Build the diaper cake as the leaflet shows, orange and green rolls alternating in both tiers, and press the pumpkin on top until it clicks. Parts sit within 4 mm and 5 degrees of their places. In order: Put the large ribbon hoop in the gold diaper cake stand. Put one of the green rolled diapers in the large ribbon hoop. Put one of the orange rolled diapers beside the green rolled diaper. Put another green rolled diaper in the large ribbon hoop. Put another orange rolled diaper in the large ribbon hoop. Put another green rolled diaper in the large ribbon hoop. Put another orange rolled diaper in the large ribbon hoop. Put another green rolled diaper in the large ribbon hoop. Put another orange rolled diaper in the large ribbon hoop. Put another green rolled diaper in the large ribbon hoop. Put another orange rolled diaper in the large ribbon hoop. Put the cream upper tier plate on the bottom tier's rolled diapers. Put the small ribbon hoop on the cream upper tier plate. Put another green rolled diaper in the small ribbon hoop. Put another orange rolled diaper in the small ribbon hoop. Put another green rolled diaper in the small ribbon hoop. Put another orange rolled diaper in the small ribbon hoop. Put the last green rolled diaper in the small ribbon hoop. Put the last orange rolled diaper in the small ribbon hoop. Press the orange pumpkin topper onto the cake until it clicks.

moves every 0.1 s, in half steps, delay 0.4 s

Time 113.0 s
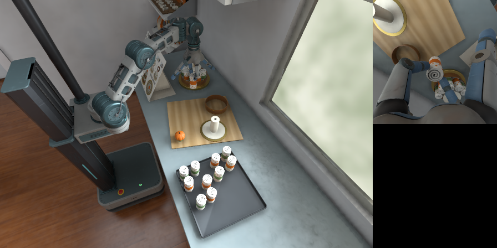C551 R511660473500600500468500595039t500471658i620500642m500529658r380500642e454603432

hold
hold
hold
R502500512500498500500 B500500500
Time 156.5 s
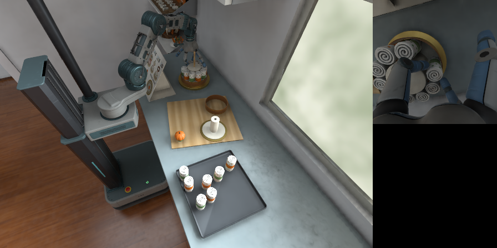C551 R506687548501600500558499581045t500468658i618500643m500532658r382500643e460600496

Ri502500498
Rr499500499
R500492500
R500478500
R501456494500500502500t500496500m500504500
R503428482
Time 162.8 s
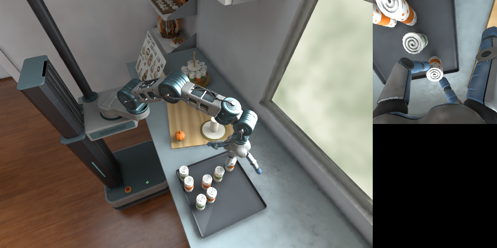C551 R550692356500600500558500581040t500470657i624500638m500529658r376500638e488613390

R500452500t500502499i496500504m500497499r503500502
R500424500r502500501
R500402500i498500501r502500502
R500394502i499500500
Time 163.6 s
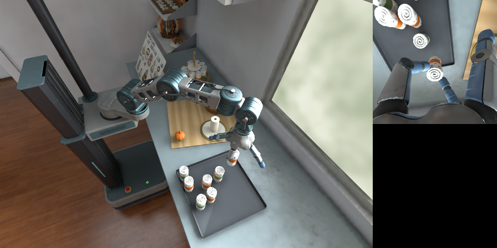C551 R550674356500600499558500581038t500471657i618500643m500529658r381500642e487611391

R469494605500486500500
R469498608500484500500
R469498608502484500500i502500498r499500499
R469498608502484502500
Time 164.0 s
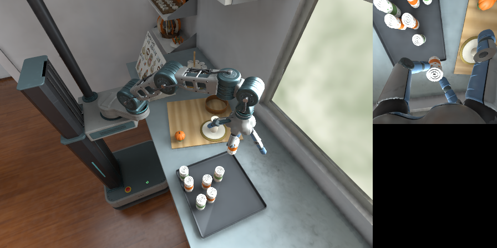C551 R548661365500600500555500584038t500471657i619500643m500529658r382500643e484606395

R469498608500486502500
R469498608500486502500r501500500
R471498609502484502500
R469498608502484502500
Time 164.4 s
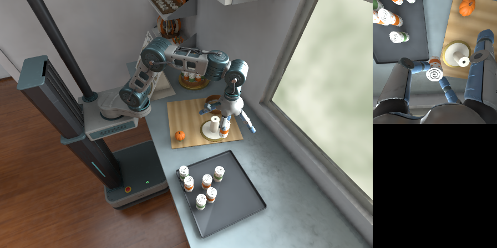C551 R541660387501600500545500589038t500471657i619500643m500529658r382500643e474591409

R469498608500484500500
R471498609500486500500
R471498609502486502500
R471498607502484502500
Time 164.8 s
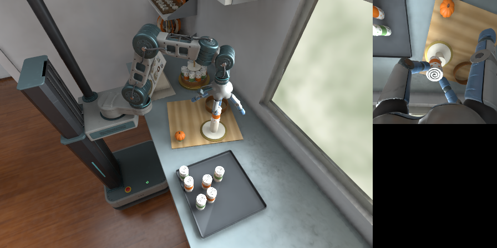C551 R534660410500600500535500594038t500471657i620500641m500529658r382500643e465585422

R469498607502484502500
R469498608500484500500
R471498609500486500500
R469498607500486500500
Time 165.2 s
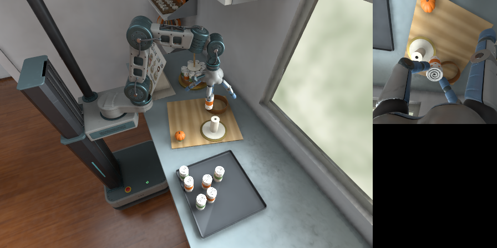C551 R528660433500600500525500597038t500471657i620500641m500529658r382500643e457582432

R469498607502484502500
R469498607502484502500e491500545
R471498609502484500500
R471498609500484500500
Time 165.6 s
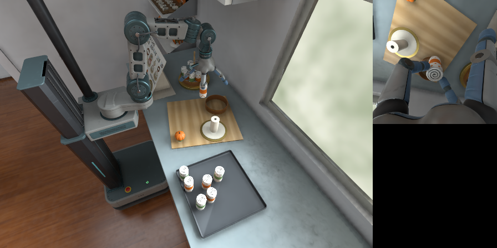C551 R521659456501600499514501599038t500471657i620500641m500529658r382500643e452581440

R471498607500484500500
R471498607500486500500
R469500608502486500500
R469498608502484500500
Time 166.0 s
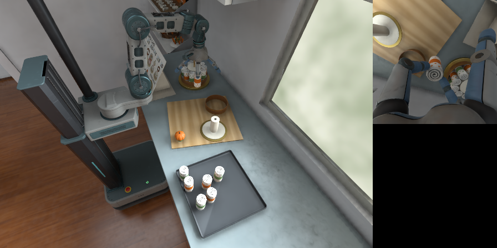C551 R514659479500600500502500600038t500471657i620500641m500529658r382500643e449581449

R469498607502484500500
R471498609500486500500
R471498609500486500500
R469500608502484500500
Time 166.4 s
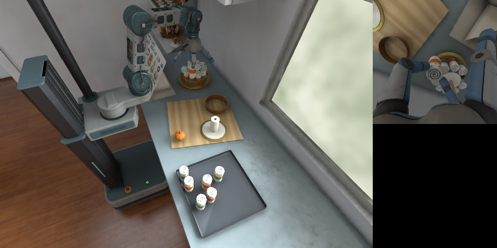C551 R508659502500600500491500600038t500471657i620500641m500529658r382500643e450581459

R470502601502484498500
R474508589502486498500
R481526568502490500500
R492552539
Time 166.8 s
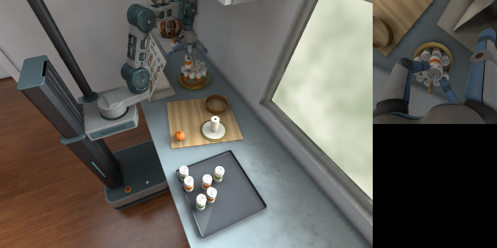C551 R501658525499600499480501598038t500471657i620500641m500529658r382500643e451584472

R498560514
R500550502
R500530498500500498500
R500514498
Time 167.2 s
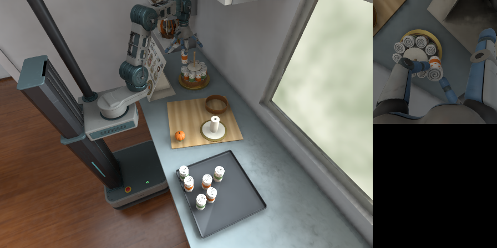C551 R496662542500600500472500596038t500471657i620500641m500529658r382500643e452589484

hold
hold
hold
hold
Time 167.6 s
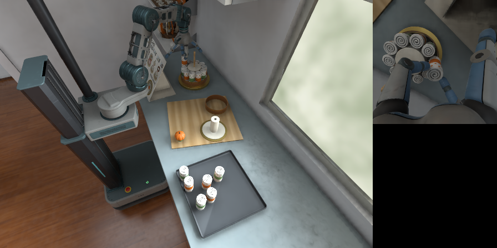C551 R496671543500600500472500596038t500471657i620500641m500529658r382500643e453590487

R502512498498500500500
R507526497494500497500
R506540501490500496500
R501546506489500494500
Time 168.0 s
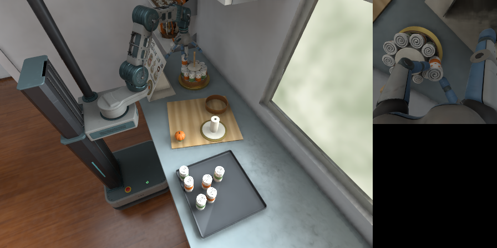C551 R496672543500600500472500596038t500471657i620500641m500529658r382500643e453590487

R499546508489500494500
R497540506492500497500
R499530504496500497500
R500522500t500501500
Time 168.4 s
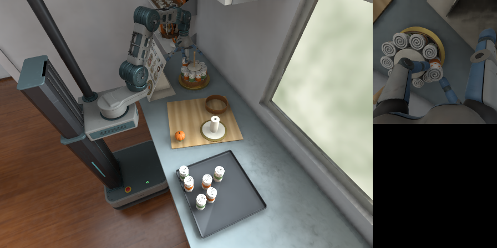C551 R497678542502600495472505596038t500471657i620500641m500529658r382500643e453592490

R498512502m500499500
R497504504t500499500m500501500
R499500504t500497500m500503500
Rm500503500
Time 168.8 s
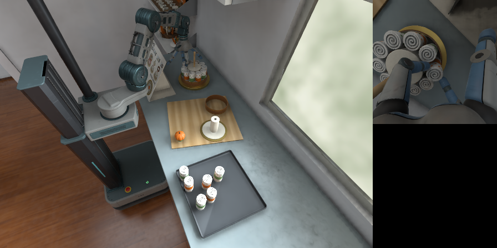C551 R497686543504599490472511595038t500471657i620500641m500529658r382500643e454595495

hold
hold
hold
R500488498504500503500
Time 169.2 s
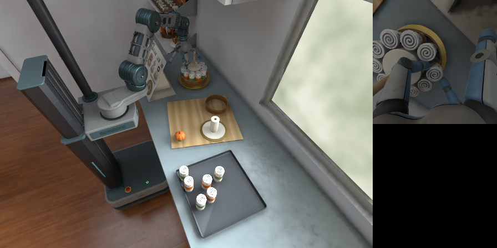C551 R496687544504599490472511595042t500469657i620500641m500530658r382500643e454596496

R501474496508500503500
R504456488511500506500i501500499m500501500r499500499
R507448479515500506500i502500498r497500498
R517454454511500506500r496500497
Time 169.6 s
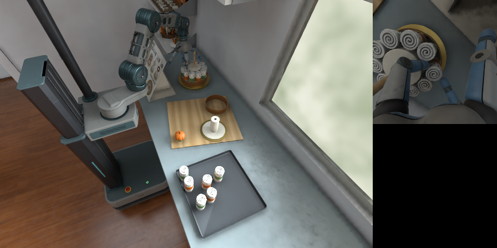C551 R496686544504599491472510595045t500468657i620500641m500532658r382500643e454596496

R527466429i502500498
R532478414i502500498r497500497
R535488408r497500498
R535498404
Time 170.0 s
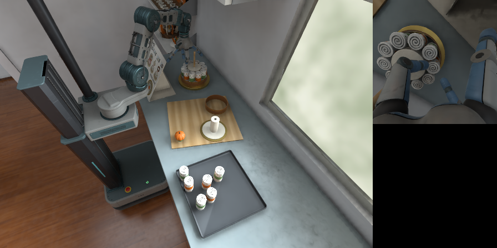C551 R498676539501600500472501596046t500468657i622500640m500533658r380500641e454590486

R535504404
R535508404
R535510406
R532510412
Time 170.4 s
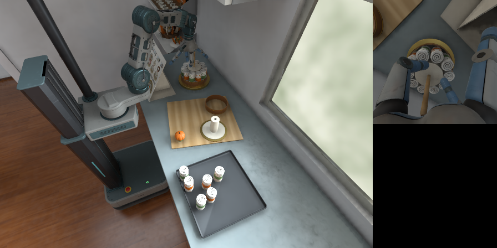C551 R504673523500600500472500596046t500468657i624500639m500533658r376500638e455587476

R528508421
R521506443
R514504464
R505502483
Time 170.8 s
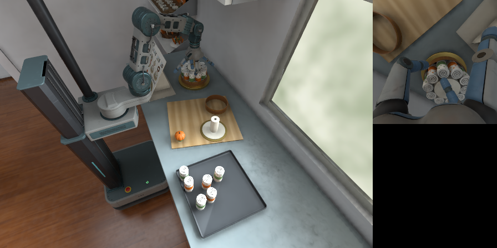C551 R512675503500600500472500596046t500468657i624500638m500533658r376500638e457585465

hold
hold
hold
Rt500499500
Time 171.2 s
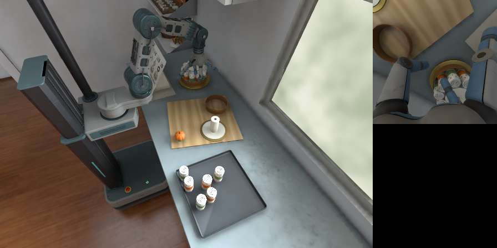C551 R516677492500600500472500596046t500468657i624500638m500533658r376500638e459584458

Rt500491503i496500503m500509502r504500503
Rt500471505i487500510m500528505r514500510
Rt500453503i477500516m500548503r523500516
Rt500453497i475500515m500547498r525500515
Rt500468494i481500510m500536494
Rm500519495r510500505
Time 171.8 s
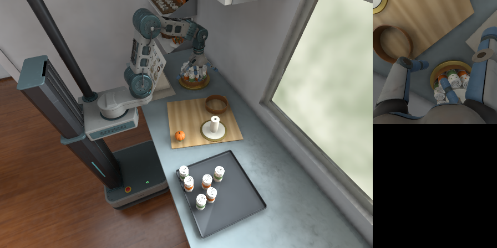C551 R516676492500600500472500596050t500465658i623500639m500534658r377500639e459584458

hold
Rt500498500
R500500498t500505500i493500500m500494499r507500500
R504500488t500513500i487500500m500488500r513500500
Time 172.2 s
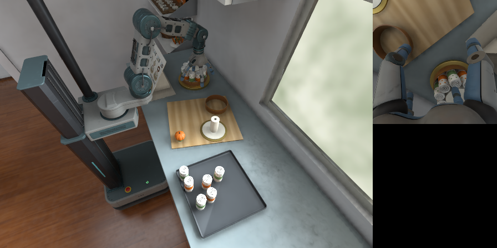C551 R516676492500600500472500596159t500410658i596500656m500588659r404500656e459584458

R508502473t500512500i488500500m500488500
R515504446t500511500i488500500m500488500r511500500
R520504424t500512500i488500500m500489500r511500500
R523506406t500512500i488500500m500489500r511500500
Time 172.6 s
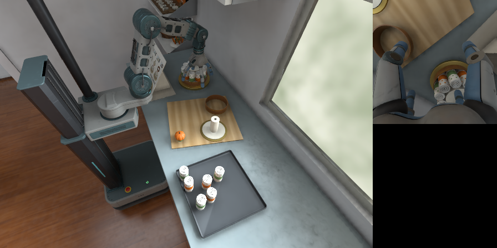C551 R516676492500600500472500596160t500410658i590500658m500589658r410500658e459584458

R526506401t500511500i489500500m500489500r511500500
R526506399t500512500i488500500m500489500r511500500
R526506399t500512500i488500500m500489500r511500500
R526506399t500512500i488500500m500489500r511500500
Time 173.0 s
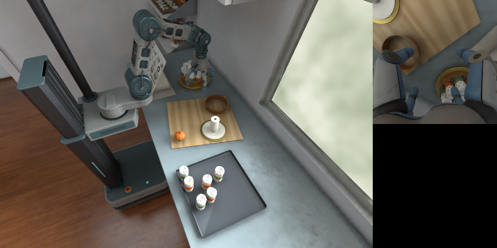C551 R520677479500600500472500596128t500427658i574500658m500574658r424500658e459584453

R526506399t500512500i488500500m500489500r511500500
R526506401t500512500i488500500m500488500r511500500
R526508399t500506500i488500500m500488500r512500500
R526506399t500505500i495500500m500489500r512500500
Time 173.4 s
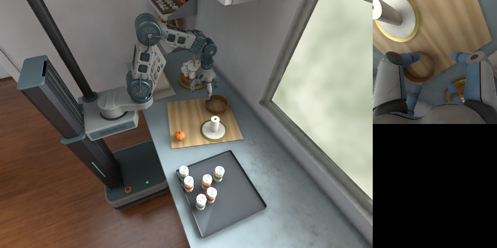C551 R525679458499600500472500596100t500442658i560500658m500562658r437500658e462583443

R526506401t500504500i494500500m500494500r506500500
R525506405t500501500i499500500m500499500r501500500
R522506414t500507499i489500498m500491498r509500498
R516504438t500501500i498500500m500498500r503500500
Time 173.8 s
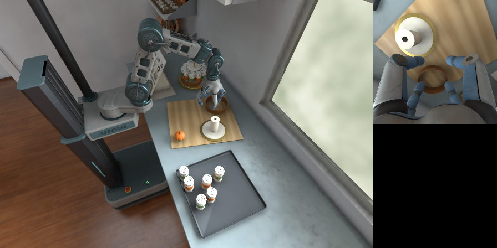C551 R531680437499600500472500596075t500454658i547500658m500548658r451500658e466585433

R510502461r502500500
R505502483
R501500494m500502500r499500500
Ri501500500
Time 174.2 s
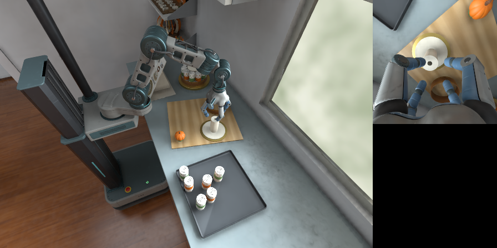C551 R536681418499600500472499596062t500459657i541500657m500541657r458500657e470587424

hold
hold
R500500500
hold
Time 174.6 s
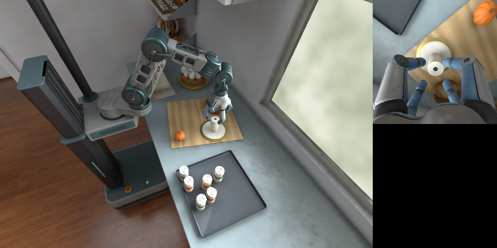C551 R537682414499600500472500596065t500458658i542500658m500542658r458500658e472588421

hold
R500510500
R500522500
R498542500
R498558500
R498566500500500498500
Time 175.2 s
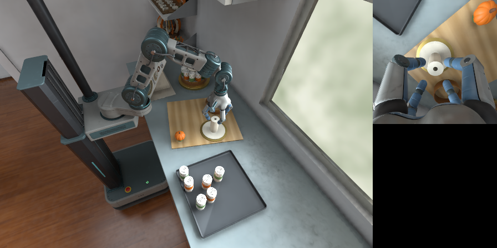C551 R537682414500600500472500596066t500458658i542500658m500543658r458500658e471588421

R498564500t500506500i494500500m500494500r506500500
R498548500t500513500i487500500m500488500r512500500
R498530500t500513500m500488500r512500500
R500514500t500511500i487500500m500488500r512500500
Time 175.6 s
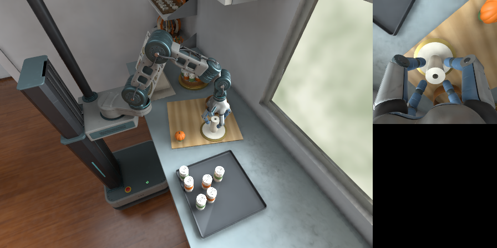C551 R537692414499600500472500596066t500458658i542500658m500543658r458500658e475590421

Rt500503500i494500500m500495500r505500500
Rt500502499i498500499m500499499r501500499
Rt500507497i490500496m500490496r509500496
Rt500513494i481500491m500481492r518500492
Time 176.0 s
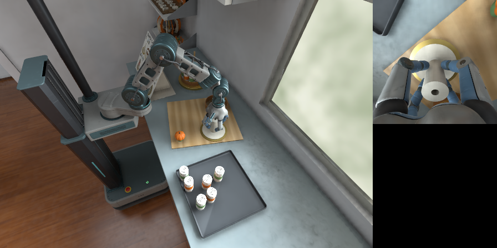C551 R537701414500600500472500596043t500470658i531500658m500532658r468500658e479593420

R500492500t500517493i475500488m500475489r524500489
R500480500r523500490
R500454500
R500426500t500511496i483500493m500483493r515500494
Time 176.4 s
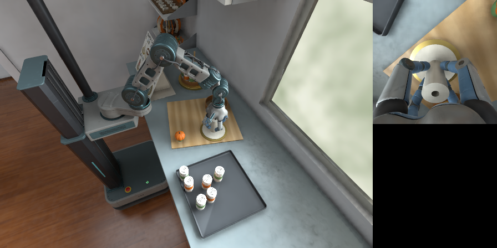C551 R537701414500600500472500596039t500472657i529500658m500530658r471500657e479593420

R498406500i482500492m500482492r516500493
R498396502t500513495i480500491m500479491r519500492
R498402514t500515494i477500490m500477490r521500491
R494420536t500516493i476500489m500476489r522500490
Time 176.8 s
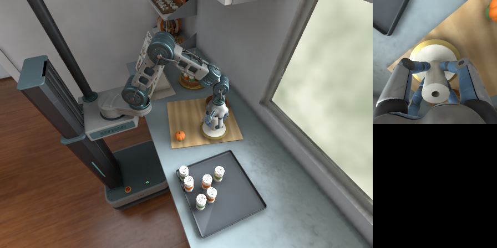C551 R537694414501600500472500596038t500473657i529500657m500530657r472500657e477591420

R488442561
R483458584
R480466600
R481470606
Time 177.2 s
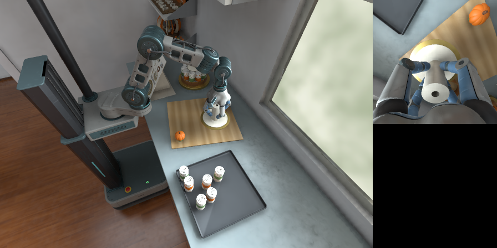C551 R536674416501600500472500596038t500472657i529500657m500530657r472500657e468586422

R480470604
R480470602
R480468602
R480470604
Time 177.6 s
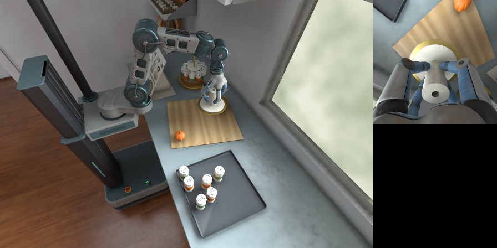C551 R532665434501600500472500596038t500473657i529500657m500530657r472500657e462583429

R480470604
R482470602
R480470602
R480470602
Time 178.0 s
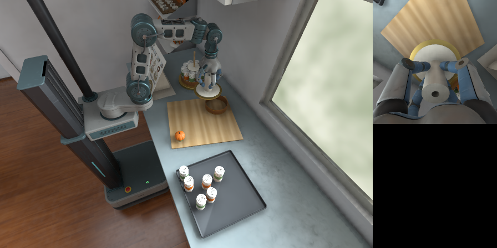C551 R527658458501600500472500596038t500473657i529500657m500530657r472500657e458582441

R480470602
R480470602
R480470602
R480474604
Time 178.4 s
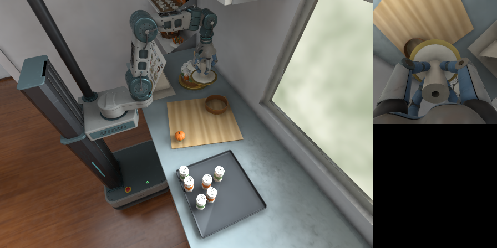C551 R524652478501600500472500596038t500473657i529500657m500530657r472500657e457582448

R482478604
R482484604e507520574
R480488602e507522574
R480494600e509526570
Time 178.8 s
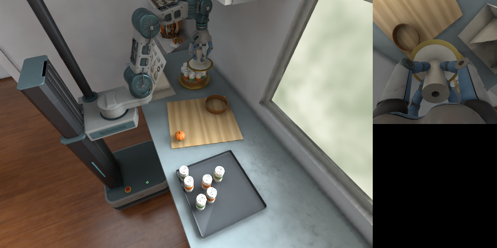C551 R519646499500600500472500596038t500473657i529500657m500530657r472500657e458584459

R485498581
R489500555
R493500531
hold
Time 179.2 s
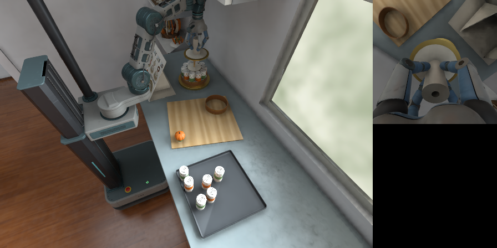C551 R514642524500600500472500596038t500473657i529500657m500530657r472500657e460590477

R500500502
hold
hold
hold
